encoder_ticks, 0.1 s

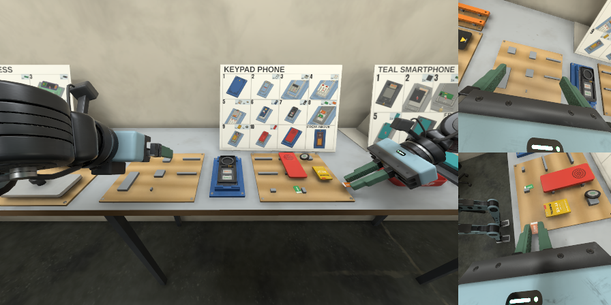R joints 116 69 -67 92 -51 82 -67, 538 -316 31, 1 73 -68, 100 -1 1, 14. L joints 140 52 -80 132 -120 90 78, 550 200 109, 75 0 -67, 0 -100 1, 110. Torso joints 209. Base. Head 0 35. Camera 263 0 316, 82 0 -58, 0 -100 0
3365,2833,1284,3095,1467,2976,1285,14,3640,2637,1141,3545,687,3073,2934,110,209,0,0,2048,2048,2449

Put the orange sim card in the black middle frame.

3389,2802,1280,3116,1455,2958,1338,12,3640,2638,1142,3545,687,3073,2934,110,209,0,0,2048,2047,2450
